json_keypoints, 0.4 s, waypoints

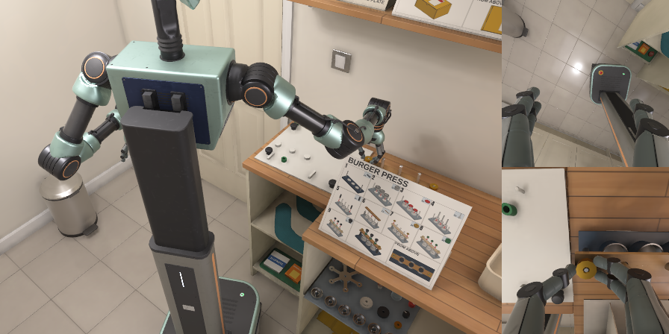R 412 -606 110, 0 0 -100, -39 -92 0, 24, tips 0 -21 146, 12 20 146, -12 20 146. L 215 282 127, 0 0 -100, 0 -100 0, 126, tips 0 75 145, 12 -74 147, -12 -74 147. Base. Camera -929 -455 1203, 73 18 -66, 22 -98 -3
{"right": {"points": [411.6, -605.4, 229.6, 420.6, -585.2, 109.6, 403.6, -626.0, 109.6], "thumb": [0.0, -21.2, 145.7], "index": [11.5, 19.7, 146.5], "middle": [-11.5, 20.4, 146.3]}, "left": {"points": [214.6, 281.6, 246.9, 214.8, 208.6, 126.9, 214.9, 354.7, 126.9], "thumb": [0.0, 75.1, 145.4], "index": [11.5, -74.1, 146.5], "middle": [-11.5, -74.1, 146.5]}, "base": [0.0, 0.0, 0.000]}

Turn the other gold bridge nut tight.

{"right": {"points": [412.4, -604.3, 229.6, 422.6, -581.4, 109.6, 403.2, -627.5, 109.5], "thumb": [0.0, -24.2, 145.7], "index": [11.5, 23.3, 146.5], "middle": [-11.5, 23.4, 146.3]}, "left": {"points": [214.6, 281.7, 246.8, 214.8, 208.7, 126.8, 214.9, 354.8, 126.9]}, "base": [0.0, -0.1, 0.000]}
